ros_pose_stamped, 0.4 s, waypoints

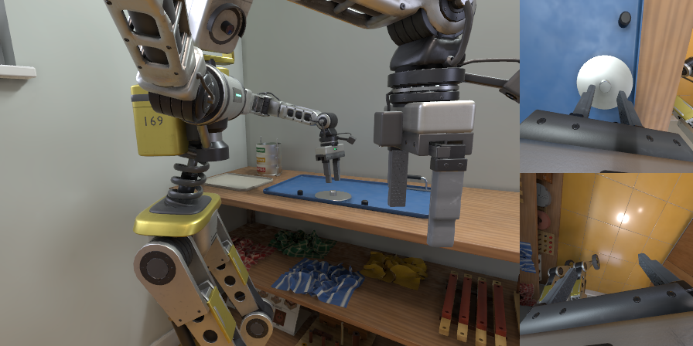R 376 -413 212, 0 0 -100, 0 -100 0, 110. L 387 349 76, 10 -10 -99, -69 -72 0, 40. Base. Camera 239 -756 332, -10 97 -20, 99 10 -4
right_pose: {position: {x: 0.3759, y: -0.4132, z: 0.2121}, orientation: {x: 1.000, y: 0.000, z: 0.000, w: 0.000}}
right_gripper: {position: 0.1100}
left_pose: {position: {x: 0.3871, y: 0.3491, z: 0.0765}, orientation: {x: 0.925, y: -0.374, z: 0.064, w: 0.026}}
left_gripper: {position: 0.0401}
base: {forward: 0.0000, left: 0.0000, turn_left: 0.000}

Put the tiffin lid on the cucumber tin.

right_pose: {position: {x: 0.3761, y: -0.4132, z: 0.2120}, orientation: {x: 1.000, y: 0.000, z: 0.000, w: 0.000}}
left_pose: {position: {x: 0.3869, y: 0.3500, z: 0.0276}, orientation: {x: 0.940, y: -0.334, z: 0.065, w: 0.024}}
base: {forward: 0.0001, left: 0.0000, turn_left: 0.000}
